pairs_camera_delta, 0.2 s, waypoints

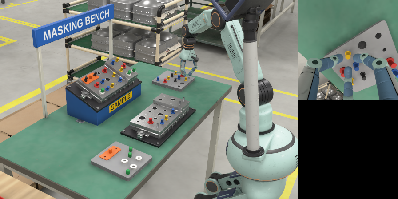R 213 -152 2208, -4 89 46, -100 -6 3, 25, tips 0 -21 146, 18 10 147, -18 10 147. Base. Camera 949, 4 -88 -46

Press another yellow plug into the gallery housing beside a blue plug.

position x=+1 y=+15 z=+8 grip=-9 thumb thumb_x=+0 thumb_y=+4 thumb_z=+0 index index_x=-4 index_y=-2 index_z=+0 middle middle_x=+5 middle_y=-3 middle_z=+0 | base forward=+0 left=+0 turn_left=+0.0
